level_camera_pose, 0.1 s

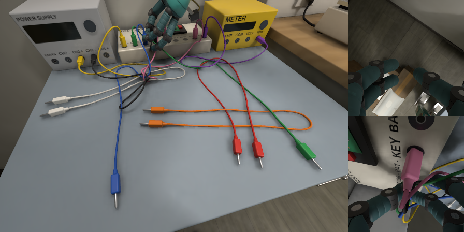R -72 170 422, -68 73 -2, 30 25 -92, 16, tips 0 -7 144, 12 39 146, -12 13 147. L -496 -4 149, -33 94 5, 66 20 72, 18, tips 0 18 146, 12 -18 147, -12 -17 147. Base. Head -15 52. Camera 234, 0 79 61, 100 0 0
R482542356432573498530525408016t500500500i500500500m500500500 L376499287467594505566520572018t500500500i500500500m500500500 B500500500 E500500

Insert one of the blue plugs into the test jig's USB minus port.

R482542355433574498530525408001t500510496m500483493 Li500499500 E501500
